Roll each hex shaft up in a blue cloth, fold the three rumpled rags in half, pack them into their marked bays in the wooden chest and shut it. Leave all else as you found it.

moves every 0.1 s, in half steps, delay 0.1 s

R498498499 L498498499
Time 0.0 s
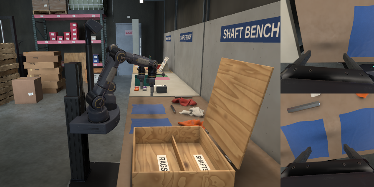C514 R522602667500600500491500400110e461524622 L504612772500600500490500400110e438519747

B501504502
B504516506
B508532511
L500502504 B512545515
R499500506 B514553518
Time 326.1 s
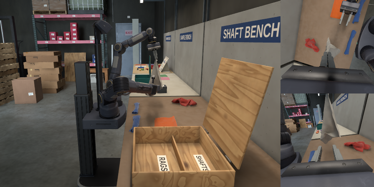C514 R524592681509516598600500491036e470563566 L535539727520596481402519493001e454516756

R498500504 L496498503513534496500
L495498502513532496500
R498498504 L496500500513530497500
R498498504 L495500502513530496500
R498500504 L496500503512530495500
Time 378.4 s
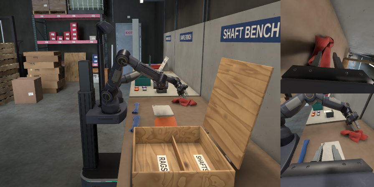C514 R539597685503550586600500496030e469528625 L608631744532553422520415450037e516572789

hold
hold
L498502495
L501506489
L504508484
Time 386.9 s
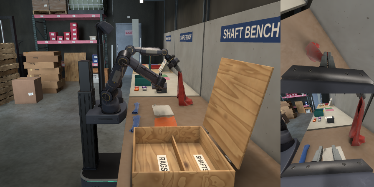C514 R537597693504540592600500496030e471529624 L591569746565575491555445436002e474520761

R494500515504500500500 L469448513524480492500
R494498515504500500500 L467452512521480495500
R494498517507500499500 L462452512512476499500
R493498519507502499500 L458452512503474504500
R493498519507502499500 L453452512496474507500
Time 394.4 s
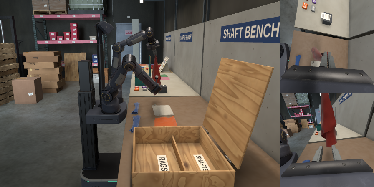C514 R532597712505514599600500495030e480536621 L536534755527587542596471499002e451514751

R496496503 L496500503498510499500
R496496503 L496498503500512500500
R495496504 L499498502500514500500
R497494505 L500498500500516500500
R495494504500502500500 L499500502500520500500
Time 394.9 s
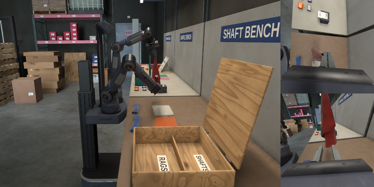C514 R531596712505514599600500495030e480535621 L536534755531587539595471489002e448513755

R495494504 L499500502500522500500
R495494506 L499500502500524500500
R496494507 L500498500500526500500
R495492506 L499498502500528500500
R495492506500502500500 L502498501500530500500
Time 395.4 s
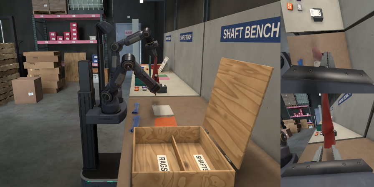C514 R531595714506514599600500494030e478534622 L536534755538587532591471469002e445513763

R495492506 L500500500500532500500
R496492507 L502498501500534500500
R495492509501502498500 L501498503500534500500
R494492508 L502498501498536499500
R494490508500502500500 L500500500498538499500
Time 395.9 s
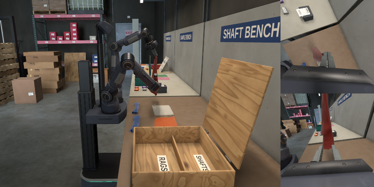C514 R530593715508514599600500492030e477533622 L537534755546587519578471444002e443513773

R494490508 L500500500500538500500
R494490508 L502498501501538498500
R494490508500502500500 L502498501500540500500
R494490508 L502498501500540500500
R495490509 L502498501500540500500
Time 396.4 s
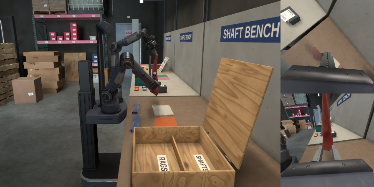C514 R529590717509514599600500491030e475532623 L538534755550587502554471421002e442515781

R495490509500502500500 L502498501500540500500
R494490508 L502498501498540499500
R492490507 L500498500499540497500
R495490506 L500498500501540498500
R496490507500502500500 L502498501500540500500
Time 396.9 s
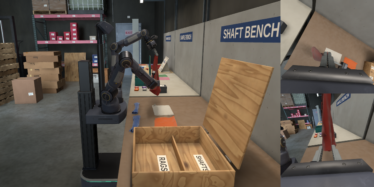C514 R528588719510514598599500490030e474530624 L539534755548586484522471407002e442515784

R495490509 L503500499500538500500
R494492508 L501500498500536500500
R495490506501502498500 L501498498501536498500
R495490506 L502498501500536500500
R495492506500502500500 L500498500500534500500e521496477
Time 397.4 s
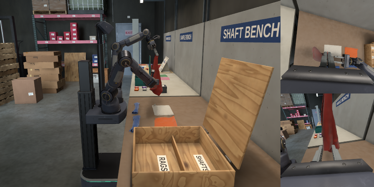C514 R527586721512514598599500488030e472529625 L540534755540586469490471405002e446515781

R495492506 L500498500500532500500
R495492506 L500498500501530498500
R495492506 L500500500500530500500
R495494506500502500500 L500500500500528500500
R495494504 L500498500500524500500
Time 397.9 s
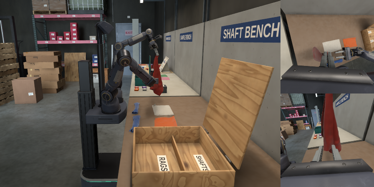C514 R526584723513514598599500487030e471528625 L541534755530587459464471411002e452515777

R494494504 L500498500500524500500
R496494503 L500500500500522500500
R498494504 L500500500500518500500
R498494504 L498498499501516498500
R496496503 L497498501500514500500
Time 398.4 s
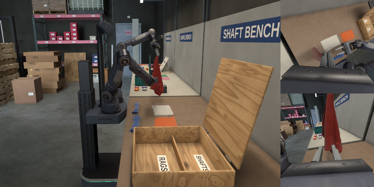C514 R526583724513514598599500487030e470528626 L542534755521587455447471420002e458515775

R496496503 L498498499500510500500
L498498499500508500500
L498498499500506500500
L497500501500504500500
hold
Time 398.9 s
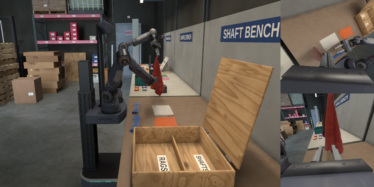C514 R525583724513514598599500486030e470527626 L542534755518587453441471424002e461516774

hold
hold
hold
hold
R497498501
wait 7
R496498498
hold
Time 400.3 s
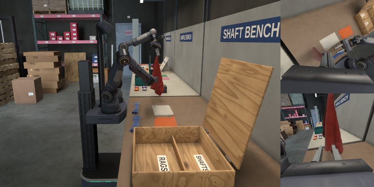C514 R525583724513514598599500486030e470527626 L542534755517587453441471425002e461516774

hold
hold
R488496514500504500494
R479492532503506499500
R473490540503506499500
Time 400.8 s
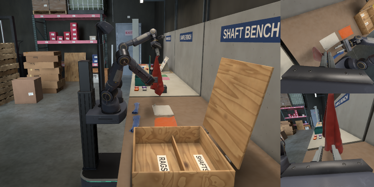C514 R524582726515514598599500485030e469527627 L542534755517587453441471425002e461516774

R476492537501506498500
R480492535501506498500
R483494534
R484494535502504501500
R488496532503506499500
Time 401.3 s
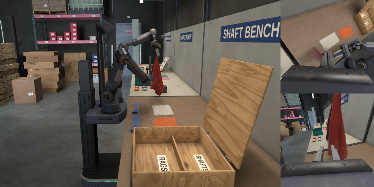C514 R519580736520512597598500480024e470526629 L542534755517587453441471425002e461516774

R489496530503506499500
R493496528503506499500
R497496528
R500498527500502500500
R501500525
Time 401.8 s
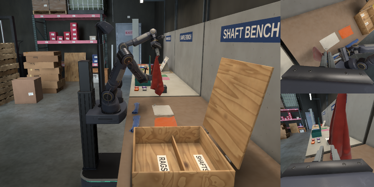C514 R518580744524510597597500476024e475526632 L542534755517587453441471425002e461516774

R499500524
R500502522
R505502521
R508502520
R509502518
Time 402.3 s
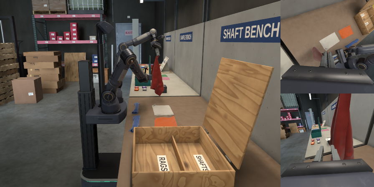C514 R519580750524511596597500476024e480528636 L542534755517587453441471425002e461516774

R503502511
hold
hold
hold
R503500504
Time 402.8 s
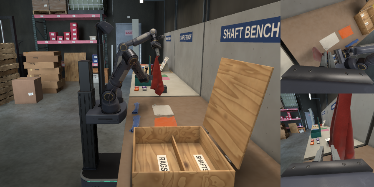C514 R520581752524511596597500476024e481528637 L542534755517587453441471425002e461516774

R509500509
R510500512e508500515
R508500511e503496520
R504500513e503496520
R503500515e506498519
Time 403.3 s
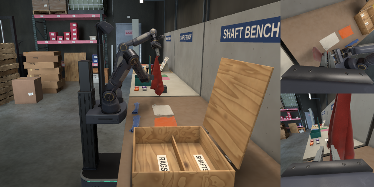C514 R522581755524511596597500476024e483528641 L542534755517587453441471425002e461516774

R502500514e505496521
R499500515e502496521
R497500514e501496521
R493500514e499496520
R493500514e497494519
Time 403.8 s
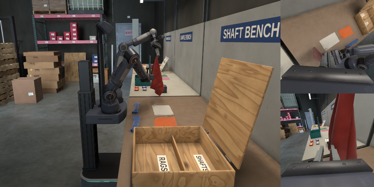C514 R523582759524511596597500476024e483527646 L542534755517587453441471425002e461516774

R493500514e498494521
R495500513e499494520
R495500513e499496520
hold
hold
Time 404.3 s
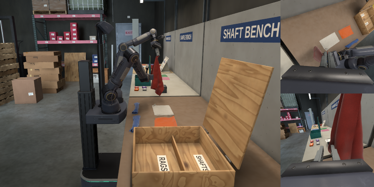C514 R522582762524511596597500476024e483526651 L542534756517587453441471425002e461516774

R498498499
hold
hold
hold
hold
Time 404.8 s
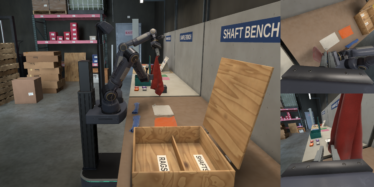C514 R522582762524511596597500476024e483526651 L542534755517587453441471425002e461516774

hold
hold
hold
hold
hold
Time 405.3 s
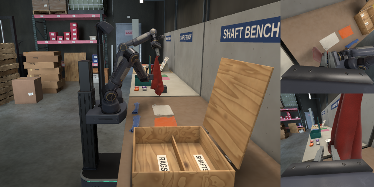C514 R522582762524511596597500476024e483526651 L542534755517587453441471425002e461516774

hold
hold
hold
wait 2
R500496500
R503492499e493494505
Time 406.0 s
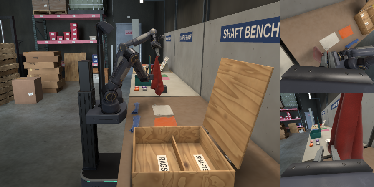C514 R522582762524511596597500476024e483526651 L542534755517587453441471425002e461516774

R503490499e489492508
R500490500e489492508
hold
hold
hold
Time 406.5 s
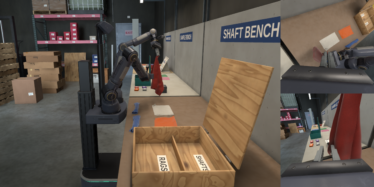C514 R523580762524511596597500476024e481524652 L542534755517587453441471425002e461516774

hold
R497498501
R496498503
R497500505
R497500505
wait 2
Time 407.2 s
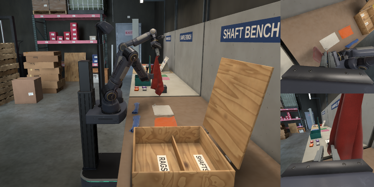C514 R522580764524511596597500476024e481524653 L542534755517587453441471425002e461516774

hold
R498498499500500500492
hold
hold
hold
hold
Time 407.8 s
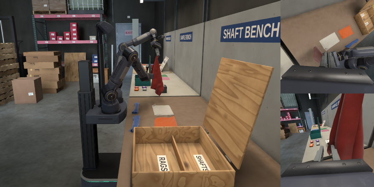C514 R522580764524511596597500476016e481524653 L542534755517587453441471425002e461516774

R498498499500500500493
hold
R498498499500500500497
hold
R498500499501500498497
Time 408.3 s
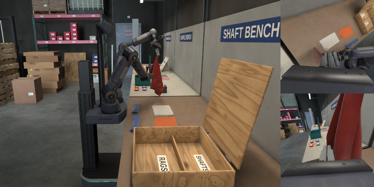C514 R522580764524511596597500476002e481524653 L542534755517587453441471425002e461516774

hold
R496500500500500500500
hold
hold
R498498499
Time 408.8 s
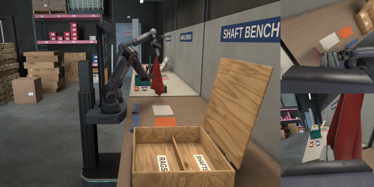C514 R522580764524511596597500476002e481524653 L542534755517587453441471425002e461516774

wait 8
L497498501
R497500496498500499500 L497498501500496500500
R498500495497500501500 L496498503501494498500
R496500494495500502500 L495500504503492499500
R496500494495500502500 L496500507502490501500
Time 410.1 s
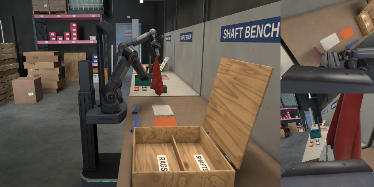C514 R522580763524513596597500476002e480524652 L542534756520587454444472422002e459516775

R496500494493498501500 L499500506502488501500
R497500492492498503500 L498502508502488501500
R497500489492498503500 L495502509504486502500
R497500489490498502500 L496502512504482502500
R495500488488498501500 L496502512504480500500
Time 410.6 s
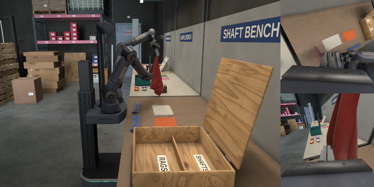C514 R522581761522520595597500477002e478523649 L542535759524588459455473415002e456515775

R495500488487498503500 L494504515504478500500
R496500487487498503500 L494504515504478502500
R496500487487498504500 L496504516504476502500
R496500487485496503500 L495506518504474505500
R497498485485496503500 L494506517504472505500
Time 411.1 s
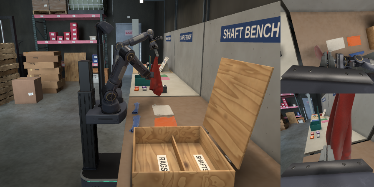C514 R521581758519532593598500480002e474522646 L541537763530590468474475407002e452515778

R497498483483498503500 L493508519504470505500e484498501
R496498482483498503500 L492508520505470503500e484498501
R496498482482498504500 L492508520505470503500e485498503
R497498483480496503500 L494510521504468505500
R497498483480496503500 L493512523504466506500
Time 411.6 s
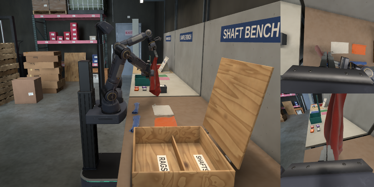C514 R521581753516547587598500482002e467518648 L540539769534592480501479402002e447514779

R498496481480496503500 L491512522504466506500
R497494480480496503500 L489514521504464506500
R496494482479496502500 L489514521504464506500
R497494483478498504500 L489514521504464506500
R500492482478498504500 L488516523504464506500
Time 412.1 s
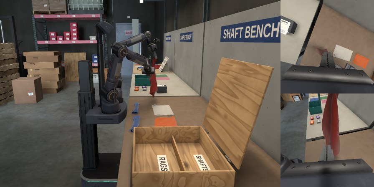C514 R521580749512562577599500485002e462516651 L538543775533594494533483407002e445515780

R500492482479496502500 L486516522501464507500
R499492484479496502500 L487518520501464507500
R499490484479496502500 L487518520501462507500
R499490484479496502500 L486520520501462507500
R499488484479496502500 L485518517501462507500
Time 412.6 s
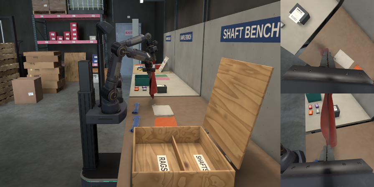C514 R521578745508576564599500488002e461516655 L535548780527596505562486423002e444514780

R499488484479496502500 L485518517498464508500
R498488486479496502500 L485520517498464508500
R499488488479496502500 L485520517499464506500
R501488489479496501500 L486520515499464506500
R501488489479496501500 L485518512499466506500e505498482
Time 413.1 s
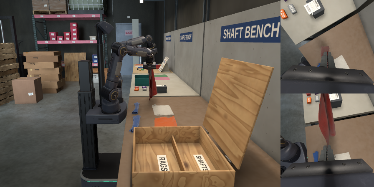C514 R522575741504587548600500491002e462516660 L532554785518598511585490448002e445514779

R500488491481496502500 L486518511496466507500
R500488491481496502500 L486518511497468505500
R500486491481496502500 L486520511497468505500
R499488493482496500500 L485518508497470505500
R501488494482498500500 L486516506495470504500
